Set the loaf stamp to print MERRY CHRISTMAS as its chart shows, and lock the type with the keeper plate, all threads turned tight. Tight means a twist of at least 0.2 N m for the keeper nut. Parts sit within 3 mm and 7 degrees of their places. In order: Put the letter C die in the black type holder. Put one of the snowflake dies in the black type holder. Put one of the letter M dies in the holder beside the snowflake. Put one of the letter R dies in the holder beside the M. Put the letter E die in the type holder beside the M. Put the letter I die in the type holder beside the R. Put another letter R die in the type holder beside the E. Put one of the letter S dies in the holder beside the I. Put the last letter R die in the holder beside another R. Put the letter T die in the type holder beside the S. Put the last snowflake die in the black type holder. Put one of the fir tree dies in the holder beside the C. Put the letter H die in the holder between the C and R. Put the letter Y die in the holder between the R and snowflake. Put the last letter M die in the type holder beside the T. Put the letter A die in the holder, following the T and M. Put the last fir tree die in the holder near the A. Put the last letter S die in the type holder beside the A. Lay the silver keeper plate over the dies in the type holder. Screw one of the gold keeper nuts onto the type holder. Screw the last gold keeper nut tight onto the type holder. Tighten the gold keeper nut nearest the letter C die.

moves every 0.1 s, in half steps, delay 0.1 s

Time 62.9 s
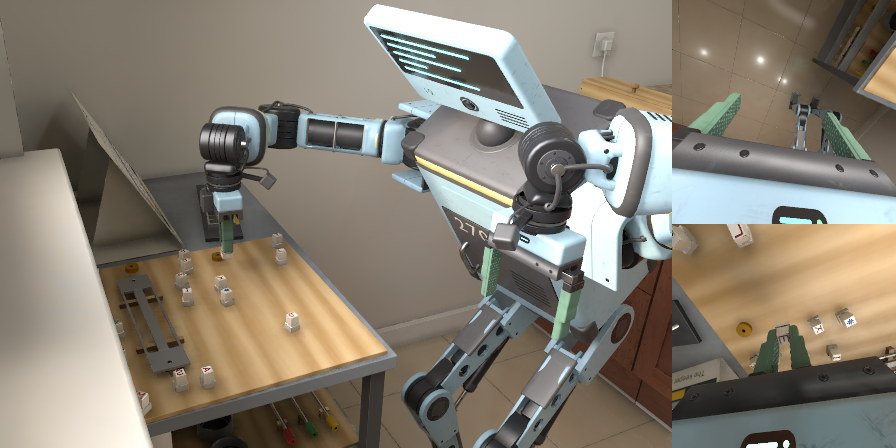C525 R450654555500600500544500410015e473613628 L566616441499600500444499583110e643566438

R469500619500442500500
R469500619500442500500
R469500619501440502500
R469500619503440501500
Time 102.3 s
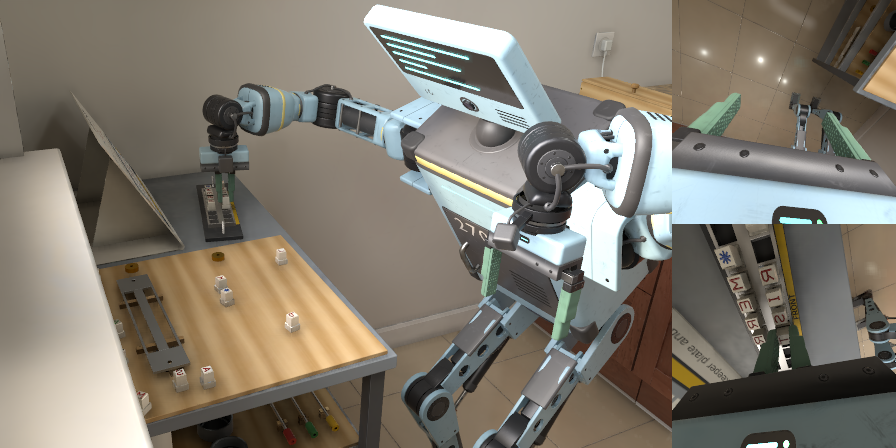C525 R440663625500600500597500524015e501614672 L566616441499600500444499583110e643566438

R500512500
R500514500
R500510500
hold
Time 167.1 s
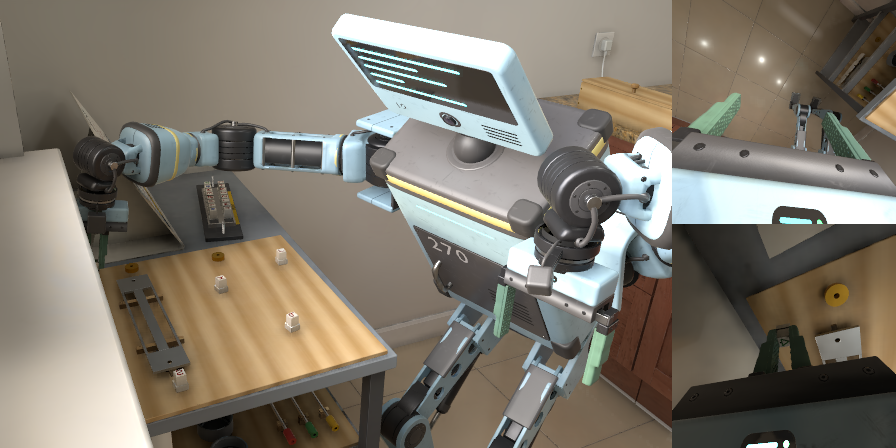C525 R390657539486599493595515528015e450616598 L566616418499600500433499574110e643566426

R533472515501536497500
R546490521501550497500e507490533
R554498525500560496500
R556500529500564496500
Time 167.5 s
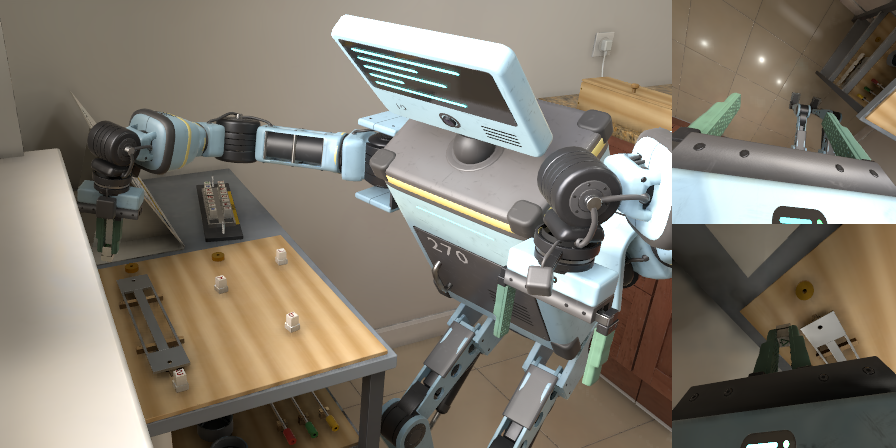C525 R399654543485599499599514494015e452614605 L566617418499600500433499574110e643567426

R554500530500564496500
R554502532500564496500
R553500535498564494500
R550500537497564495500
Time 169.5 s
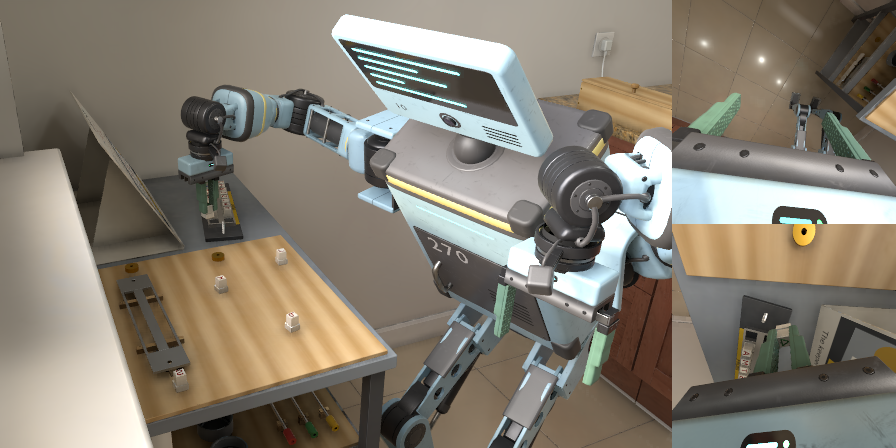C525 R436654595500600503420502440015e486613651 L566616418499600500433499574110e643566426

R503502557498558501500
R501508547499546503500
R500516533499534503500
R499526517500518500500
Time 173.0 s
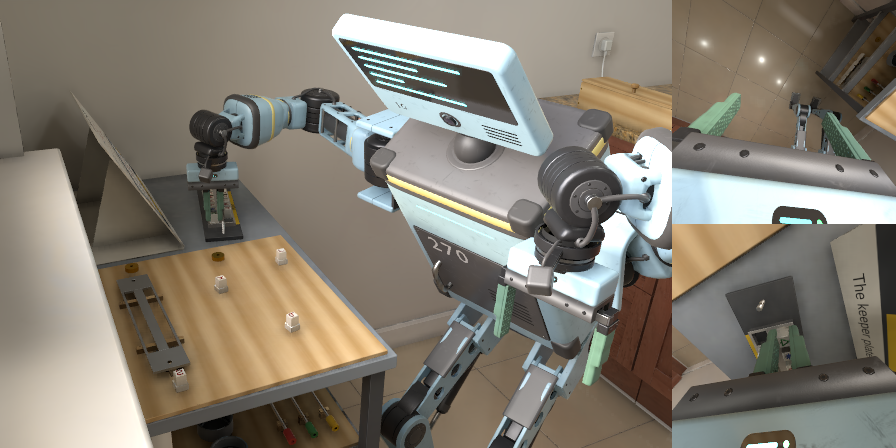C525 R436665605499600502403500476023e494612655 L566616418499600500433499574110e643566426

hold
hold
R500496500
R499490498
R500476496
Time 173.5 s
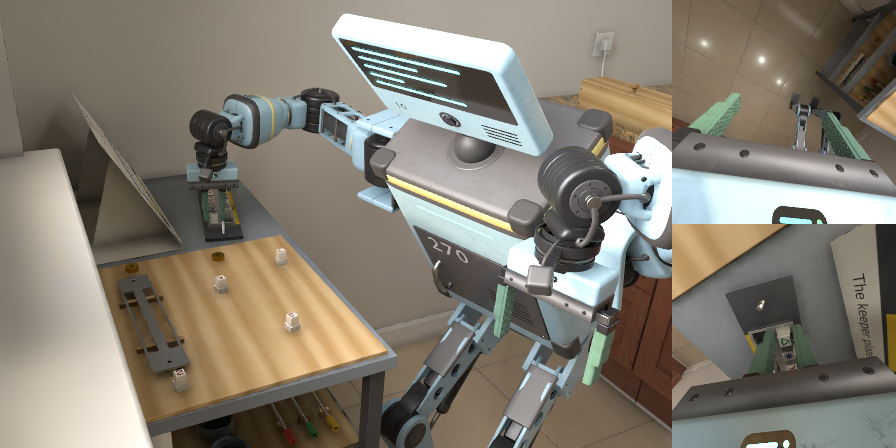C525 R436664605499600502403500477024e494612655 L566616418499600500433499574110e643566426

R501460487500496500500
R503456467500488500507
R503472434500476500500
R505488402500466500500
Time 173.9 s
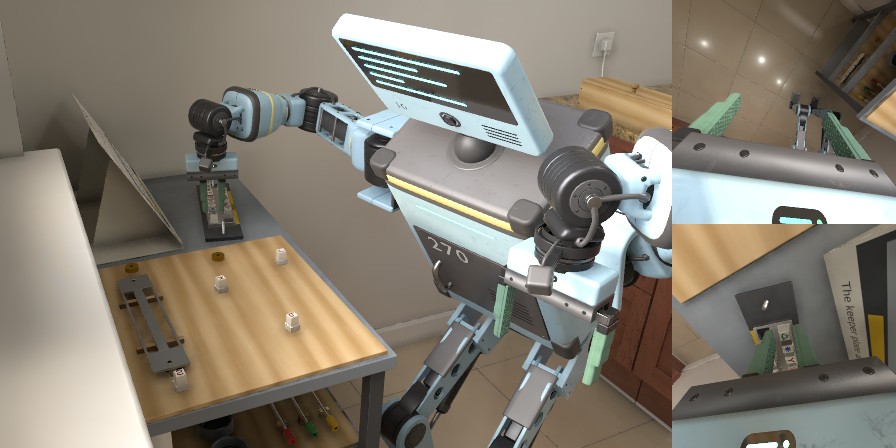C525 R437656599499600502404500470031e489612652 L566616418499600500433500574110e643566426

R505498381500458500500
R508500370500454500500
R507500365500452500500
R509500364499452498500
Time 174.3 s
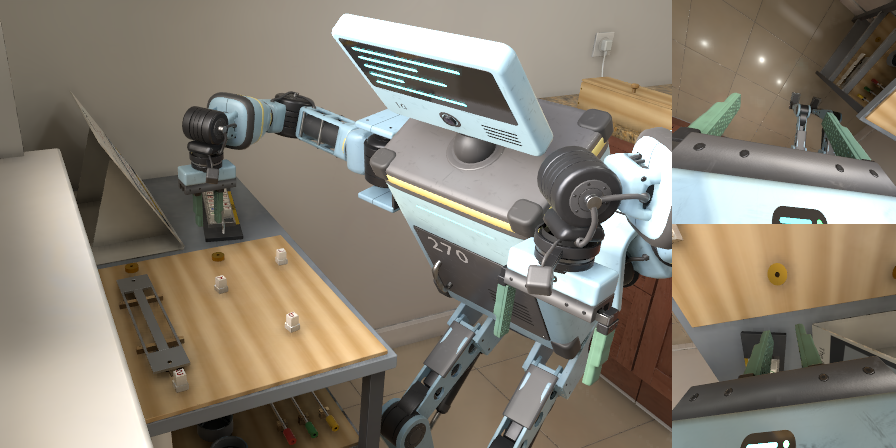C525 R438656573498600502419500441031e471614638 L566616418499600500433500574110e643566426

R508500367499454498500e421508401
R508500367500454500500e430504393
R507500365498452501500e438502383
R508502367497452499500e450504383
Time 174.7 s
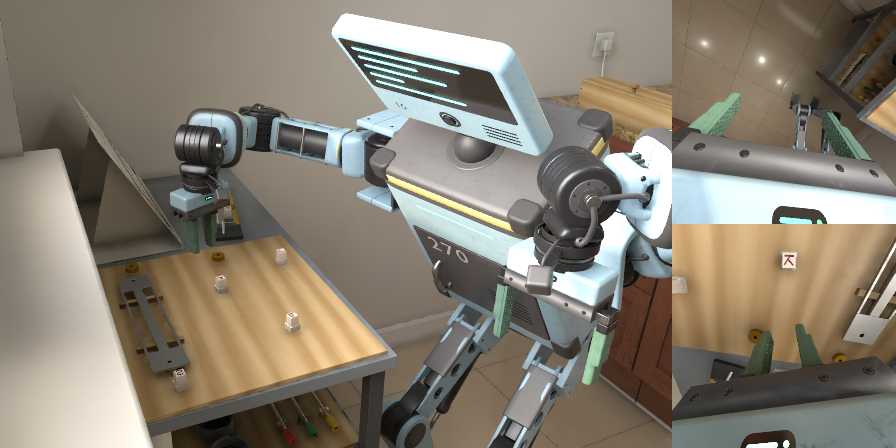C525 R440656544499600501445501416031e455615614 L566616418499600500433500574110e643566426

R508500367498454501500e460502381
R509498364500452500500e469500373
R509498364500452500500e481498368
R507500365498452501500e492498371
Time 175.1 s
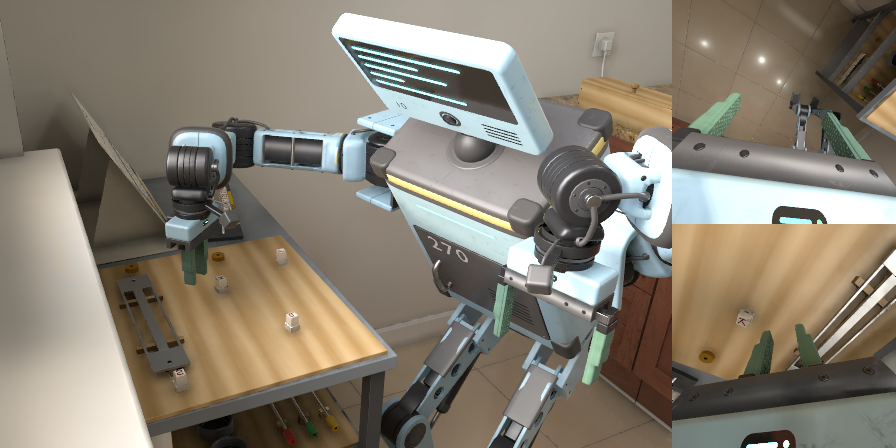C525 R442656514499600501479501402031e448615586 L566616418499600500433500574110e643566426

R507500368497454499500e503496370
R508500367499454498500e515494374
R507500365498452501500
R506502375498454501500
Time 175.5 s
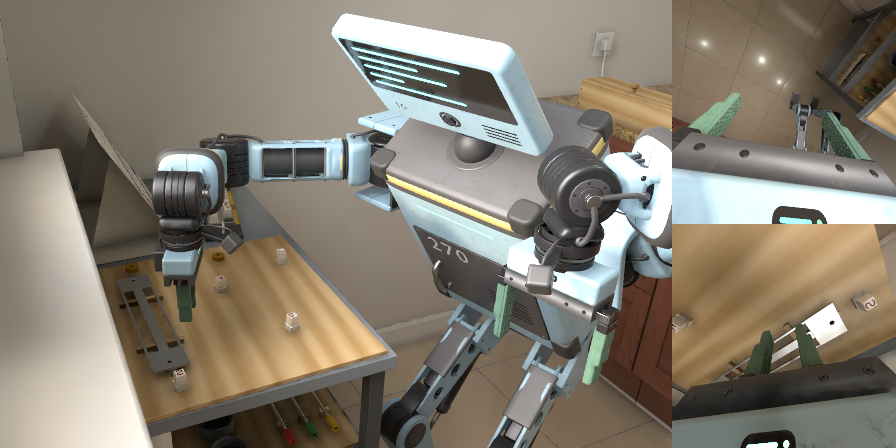C525 R445656485500600501514501401031e452614557 L566616418499600500433500574110e643566426

R506504390498460501500
R503506415498470501500
R500504448498482501500
R498502478
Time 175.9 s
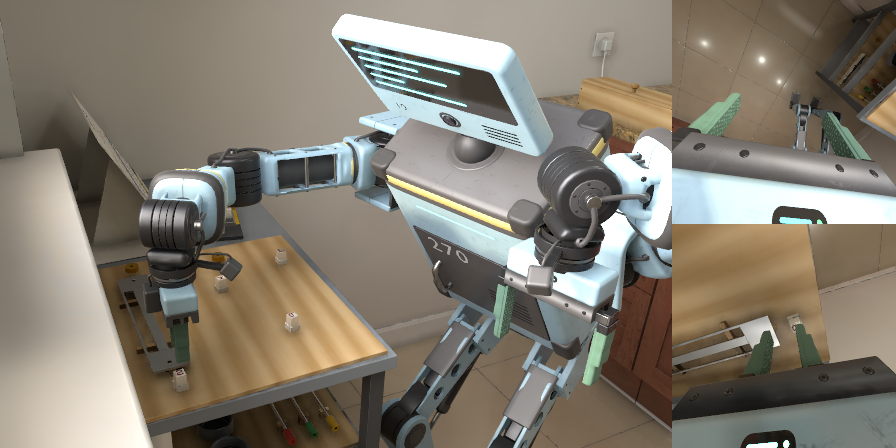C525 R446657463500600501540500408031e460612538 L566616418499600500433500574110e643566426

R497500495498498501500
R497500499
hold
R500500500
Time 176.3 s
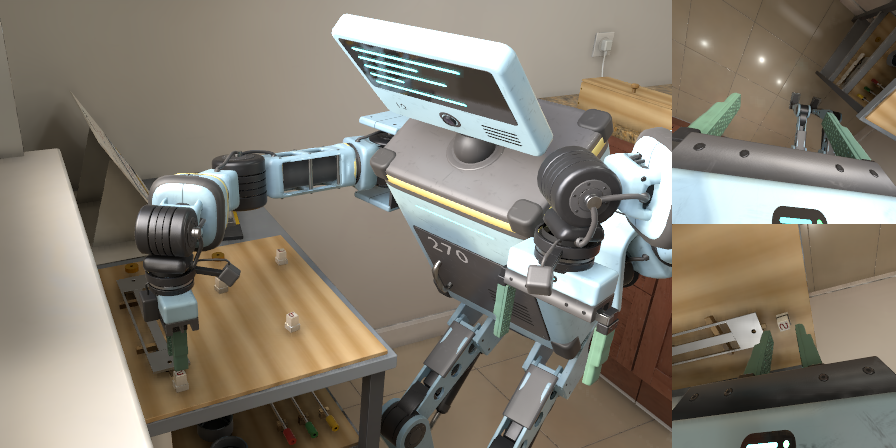C525 R446657462500600500542500409031e461612537 L566616418499600500433500574110e643566426

R500504500500498500500
R501514502500492500500
R501526502500488500500
R500534500500490500500
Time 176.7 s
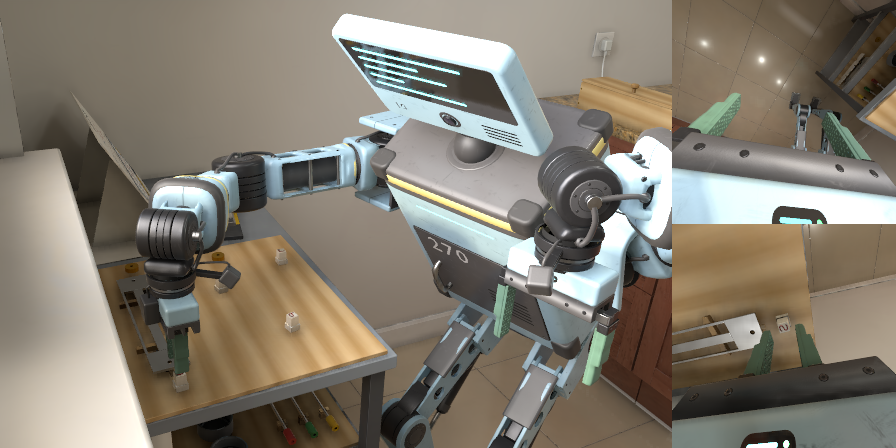C525 R446660462500600500547500412031e461614537 L566616418499600500433499574110e643566426

R500534500
R500526500
R500514500500500500469
R500506500
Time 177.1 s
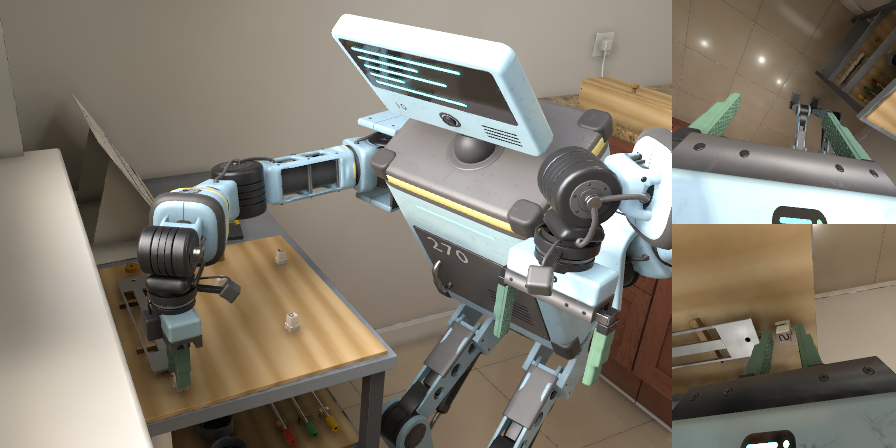C525 R446665462500600500549500413024e460617538 L566616418499600500433499574110e643566426

hold
hold
R500496500
R500488500
R501472502
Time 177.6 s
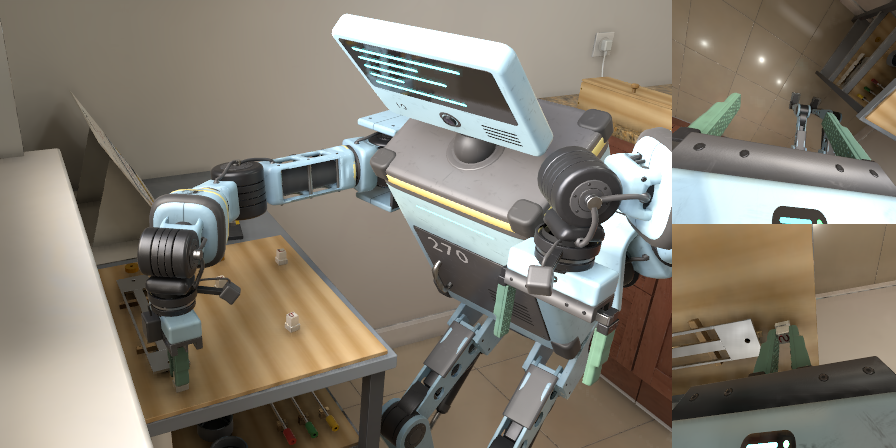C525 R446665462500600500549500413015e460616538 L566616418499600500433499574110e643566426

R501452509500498500500
R501446528500492500500
R499462558500484500500
R497480589500478500500
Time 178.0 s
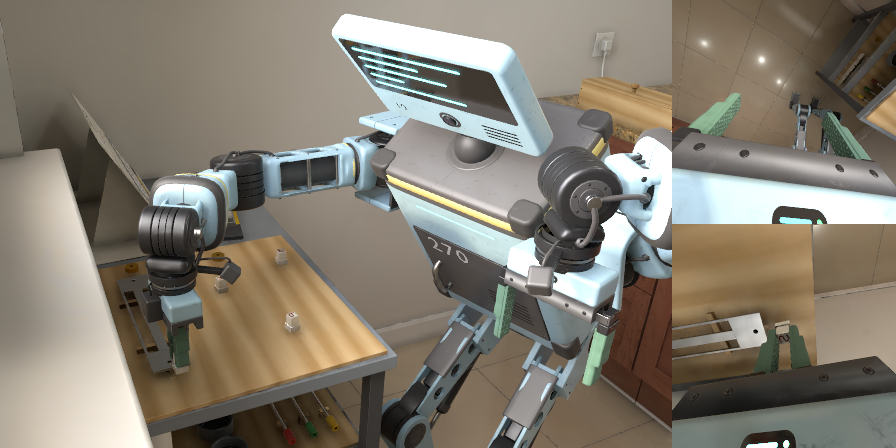C525 R447656466500600500552500415015e457612544 L566616418499600500433499574110e643566426

R498492613500472500500
R499498626502468499500
R499500633502466499500
R499502633502466499500
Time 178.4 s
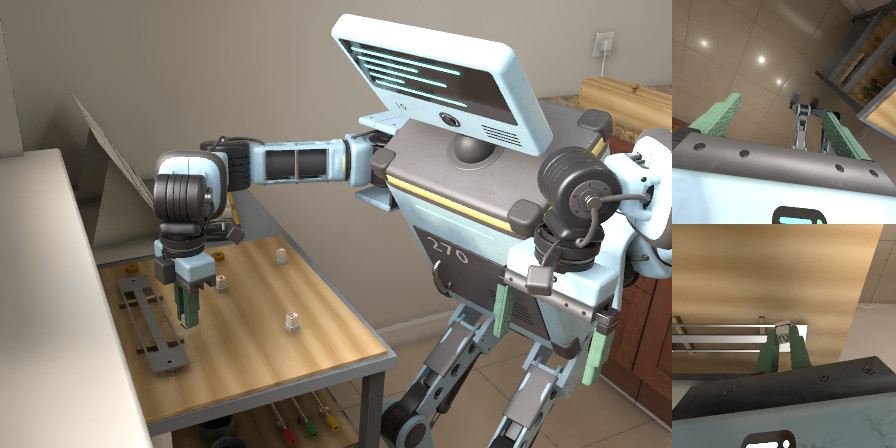C525 R446654491499600500569500428015e449614570 L566616418499600500433499574110e643566426

R499502633502466499500
R501502632502464499500
R501502632502466499500e519500628
R499502633502466499500e531494627
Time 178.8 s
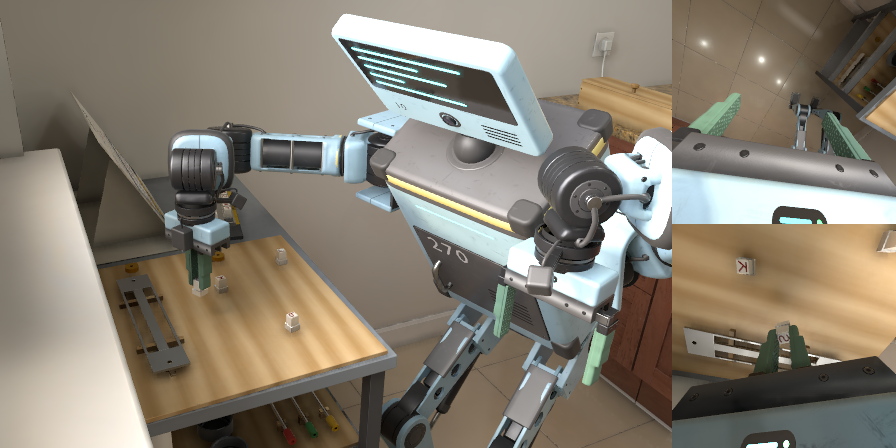C525 R446654519499600500586500448015e450615599 L566616418499600500433499574110e643566426

R498500631502466499500
R499500633502466499500
R498502631500466500500
R498500631500466500500
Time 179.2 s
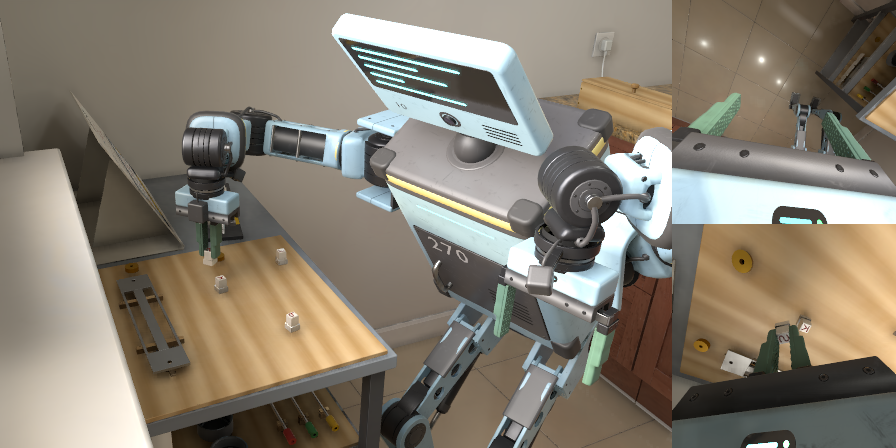C525 R445654548500600500596500472015e462614626 L566616418499600500433499574110e643566426

R500500630503466501500
R501500632503466501500
R500500630502466499500e597492586
R498500629500466500500e598498573
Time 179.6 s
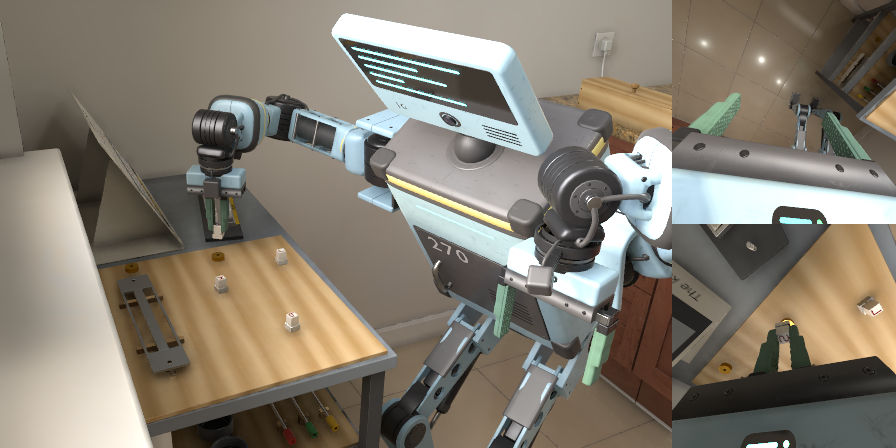C525 R445654577500600500600500497015e481612647 L566616418499600500433499574110e643566426

R499500626500466500500e594502559
R499504612503470501500
R500512583503478501500
R500520552502486499500
